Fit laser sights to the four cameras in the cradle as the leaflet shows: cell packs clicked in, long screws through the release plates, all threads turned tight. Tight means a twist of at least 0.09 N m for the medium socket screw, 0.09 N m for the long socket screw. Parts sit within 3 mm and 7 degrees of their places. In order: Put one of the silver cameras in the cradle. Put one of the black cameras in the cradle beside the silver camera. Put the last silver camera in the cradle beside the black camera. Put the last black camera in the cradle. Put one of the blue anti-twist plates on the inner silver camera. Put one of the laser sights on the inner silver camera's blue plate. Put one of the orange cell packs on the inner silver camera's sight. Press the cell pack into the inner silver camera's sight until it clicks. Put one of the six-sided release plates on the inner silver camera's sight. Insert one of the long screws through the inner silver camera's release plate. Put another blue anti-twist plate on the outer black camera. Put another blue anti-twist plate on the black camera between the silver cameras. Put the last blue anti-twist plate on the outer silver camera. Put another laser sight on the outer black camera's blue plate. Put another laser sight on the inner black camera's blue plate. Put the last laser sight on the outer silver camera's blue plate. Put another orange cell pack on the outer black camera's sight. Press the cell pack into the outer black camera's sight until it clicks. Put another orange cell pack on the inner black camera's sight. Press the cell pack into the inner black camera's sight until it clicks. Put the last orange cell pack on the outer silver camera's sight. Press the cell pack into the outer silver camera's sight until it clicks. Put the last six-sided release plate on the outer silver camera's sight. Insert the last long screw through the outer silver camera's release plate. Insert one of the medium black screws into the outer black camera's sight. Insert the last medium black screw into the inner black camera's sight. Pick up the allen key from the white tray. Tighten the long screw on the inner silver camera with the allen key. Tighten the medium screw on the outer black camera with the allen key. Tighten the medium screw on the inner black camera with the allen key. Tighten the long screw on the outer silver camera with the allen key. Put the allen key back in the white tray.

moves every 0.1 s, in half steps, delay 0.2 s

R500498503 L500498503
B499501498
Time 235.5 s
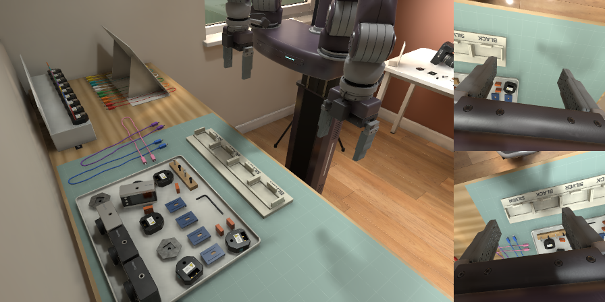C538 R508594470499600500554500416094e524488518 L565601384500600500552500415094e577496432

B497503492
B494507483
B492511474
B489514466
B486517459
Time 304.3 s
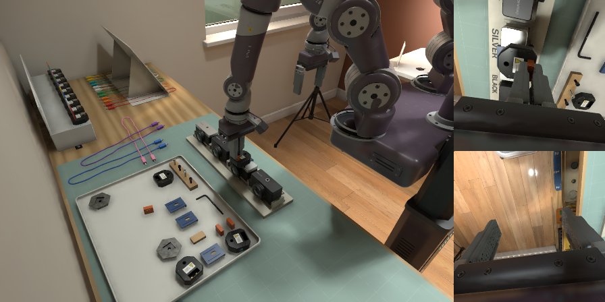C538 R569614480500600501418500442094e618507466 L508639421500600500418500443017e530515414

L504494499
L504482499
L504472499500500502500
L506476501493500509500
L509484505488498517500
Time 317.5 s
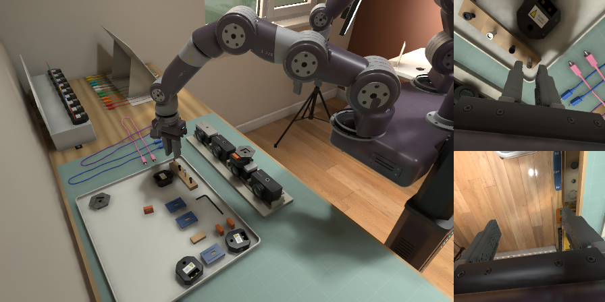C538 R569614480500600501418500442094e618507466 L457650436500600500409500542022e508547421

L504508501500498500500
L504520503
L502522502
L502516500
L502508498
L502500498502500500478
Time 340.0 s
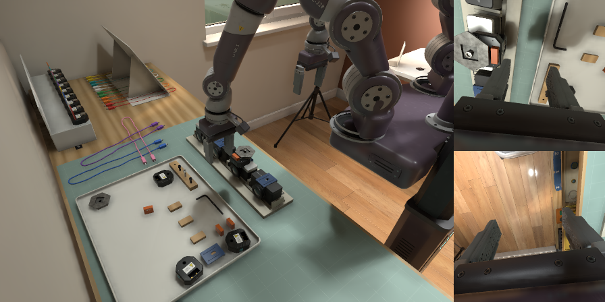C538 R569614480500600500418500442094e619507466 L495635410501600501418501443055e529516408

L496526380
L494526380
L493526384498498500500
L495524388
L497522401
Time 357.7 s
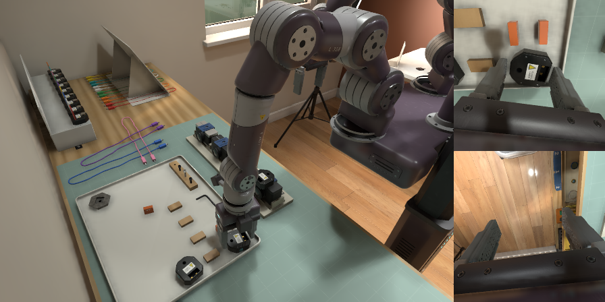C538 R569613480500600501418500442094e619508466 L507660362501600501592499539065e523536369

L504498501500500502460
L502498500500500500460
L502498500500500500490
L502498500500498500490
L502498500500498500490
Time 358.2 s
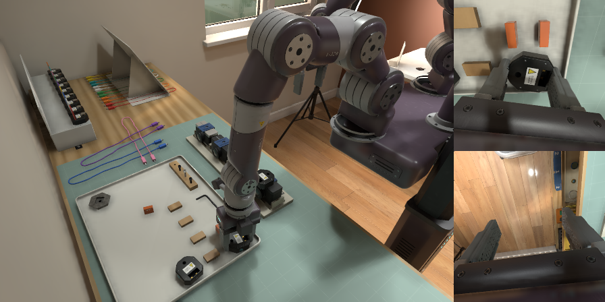C538 R570613480500600501418500442094e619508466 L507663362500600501592499539058e523538369

L502494500
L502474500
L502450500
L502428502500502500500
L501416508500508500500
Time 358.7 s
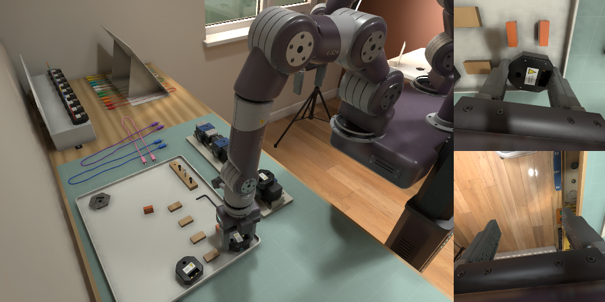C538 R569614480500600501418500442094e619508466 L507660361500600501592499540058e524536369

L499416526500524500500
L494426546500544498500
L492452561500560498500
L490474573500572498500
L491486582502580500500
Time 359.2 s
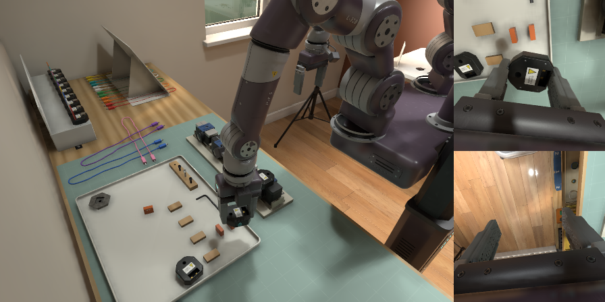C538 R570613480500600501418500442094e619508466 L506640367500600500598500522058e532519378

L491488586502582500500
L491486586502584500500
L491486586502584500500
L491486586502582500500
L491486586502584500500
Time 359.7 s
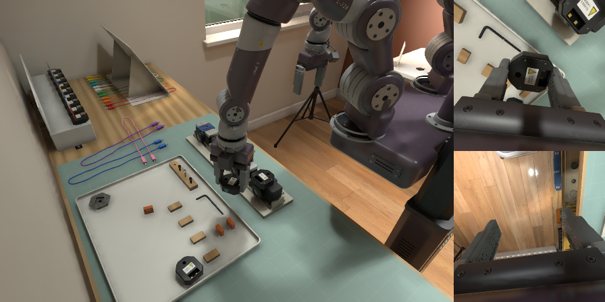C538 R569614480500600501418500442094e619508466 L503635389500600499586499449058e532514393

L489486585502584500500
L491488586502584498500
L491488586502584498500
L491486586502584500500
L491486586502582500500
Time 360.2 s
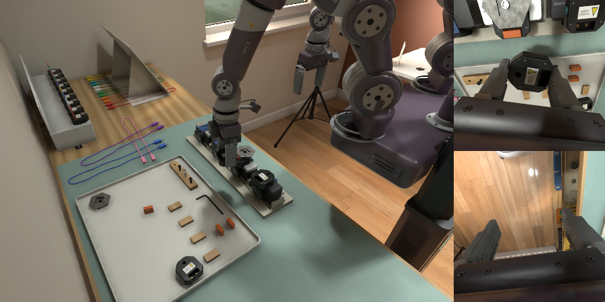C538 R569614480500600501418500442094e619508466 L500632412501600499524499403058e533513407

L491488586502584500500
L491488580502580500500
L492490574502572500500
L493506566502566500500
L495524554502554500500
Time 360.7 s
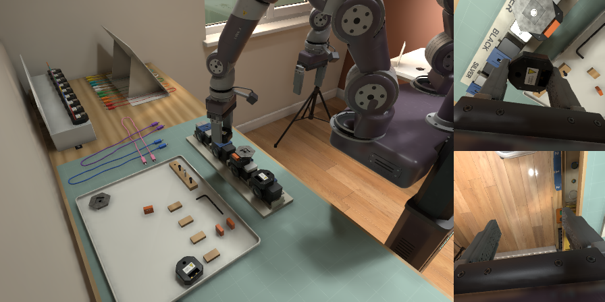C538 R569614480500600501418500442094e619508466 L497628435501600499449500414058e534514419

L497540536502534500500
L500550516502516502500
L501546504
L504536501500502500500
L504518499
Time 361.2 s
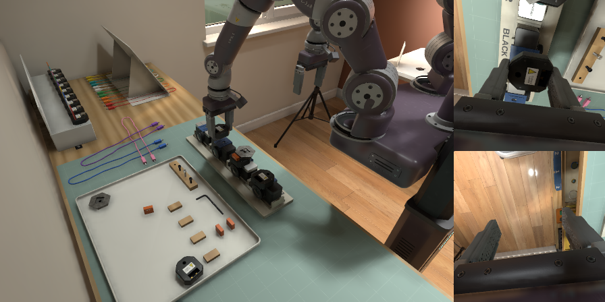C538 R569614480500600501418500442094e619508466 L496636447501600500418501442058e530522428

L502504500
hold
hold
hold
hold
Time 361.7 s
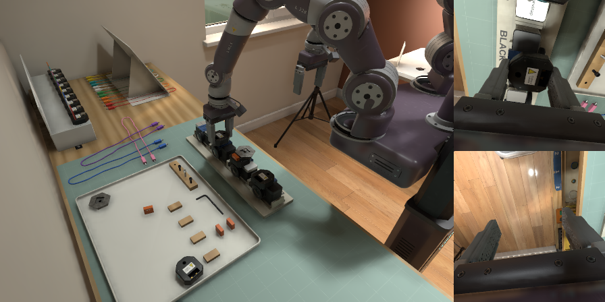C538 R569614480500600501418500442094e619508466 L496642447501600500418501443058e528526429

L504496499
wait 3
L502504498
L502510498
L502510498
L502508500500500502500
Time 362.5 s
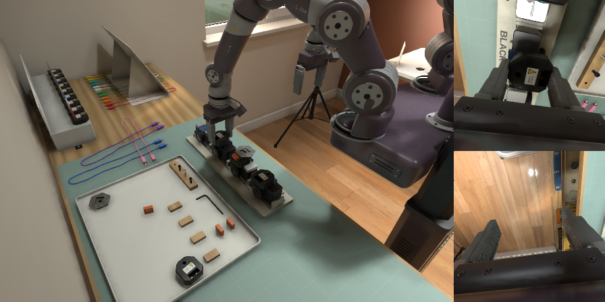C538 R569614480500600501418500442094e619508466 L496642447501600500418501443058e528526429

L502506500
L502504500
L502502498
hold
hold
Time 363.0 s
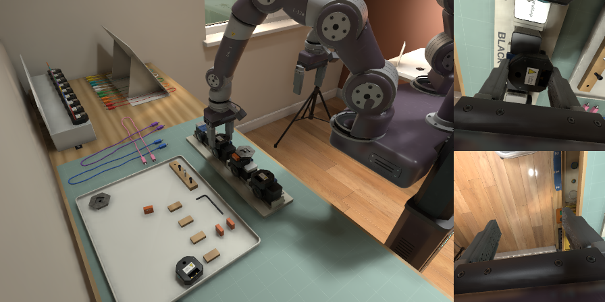C538 R569614480500600501418500442094e619508466 L496645447500600500418500443058e527528430

hold
L504498499
hold
L502498500500500500510
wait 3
L504494499
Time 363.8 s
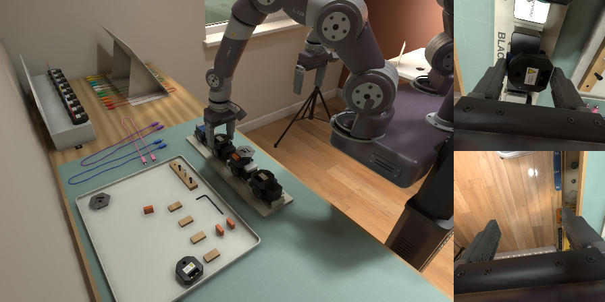C538 R569614480500600501418500442094e619508466 L496645447500600500418500443068e527528430

L504474499
L502452498500498500500
L500436488500490500500
L499436474500478500500
L496460457500462500500
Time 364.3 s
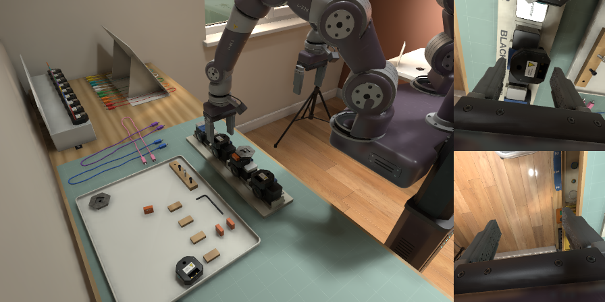C538 R569614480500600500418500442094e619508466 L496638447500600500419500442068e529524428

L492488440498446500493
L490506424498432500500
L489512414500422500500
L488514410500418500500
L488514406498416500500
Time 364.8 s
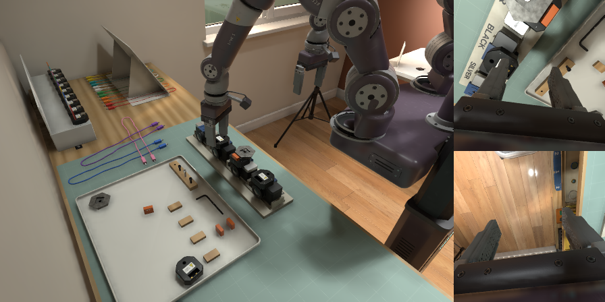C538 R569614480500600500418500442094e619508466 L493632431500600500456500410061e531518419

L489514404498416502500
L488514406498416502500
L488516406498416500500
L488516408498416500500
L486514405498416502500
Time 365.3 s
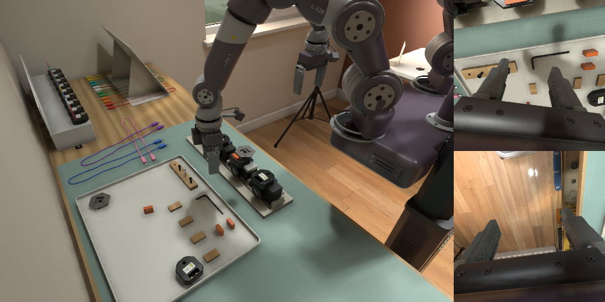C538 R569614480500600500418500442094e619508466 L489637405501600500534500406061e526520404

L486514407498418502500
L488514406498416502500
L488514406498416502500
L488514408498416500500
L486514405498414500500
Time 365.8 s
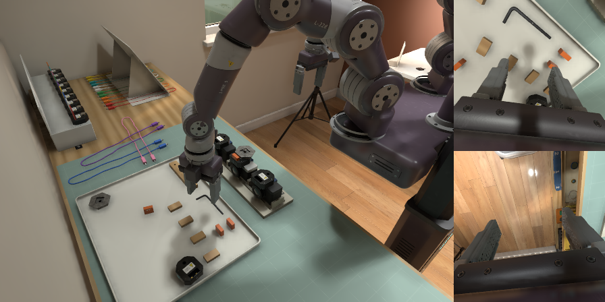C538 R569614480500600500418500442094e619508466 L485641380501600500591499459061e522525389

L486516405498416502500
L486516407498418502500
L489512416498424502500
L490512424498432502500
L492520436498444502500
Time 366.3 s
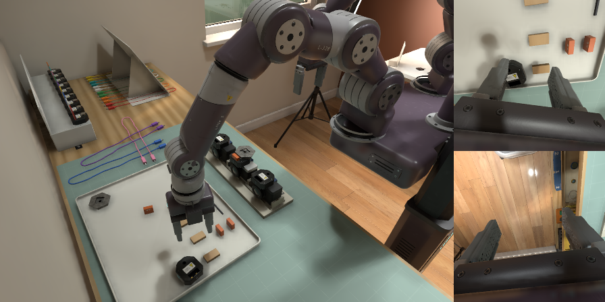C538 R569613480500600501418500442094e619508466 L481646354501600501593499537061e520534373

L494528455498460500500
L497532475498478500500
L499532492500492502500
L500518498500498502500
L502504500
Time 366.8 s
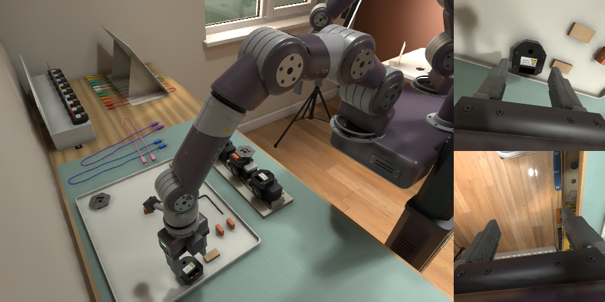C538 R569613480500600501418500442094e619508466 L479653342501600500571499570061e519543364

hold
hold
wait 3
L500498502
hold
hold
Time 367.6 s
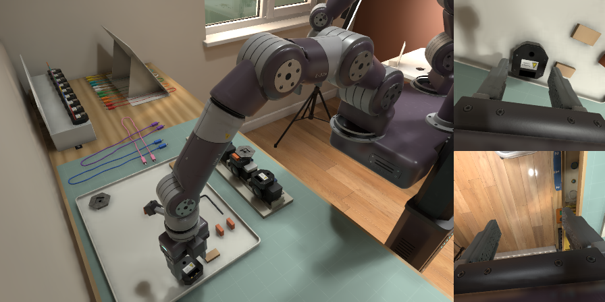C538 R569613480500600501418500442094e619508466 L478655341501600500571499571061e519545363

hold
L504514501
L504530501
L502534500
L500528500498500502500
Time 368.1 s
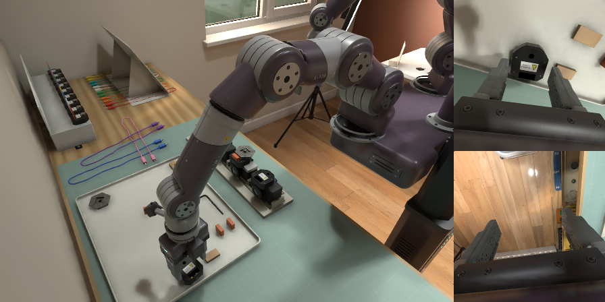C538 R570613480500600501418500442094e619508466 L479657342501600500571499571061e518547363

L502514500
L502502500500500500460
L502498500500500500460
L502498500500500502460
L502498500500500500490
